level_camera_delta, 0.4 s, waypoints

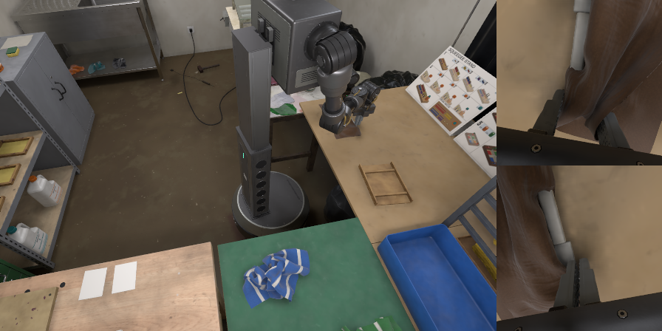R 565 1005 1109, -1 100 0, 99 0 17, 4. L 519 1004 1236, 8 100 1, -99 8 -8, 40. Base. Camera 1864, -3 77 63, 100 4 0

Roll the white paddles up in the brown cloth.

R513502481500500500503 L501500500 B500500500
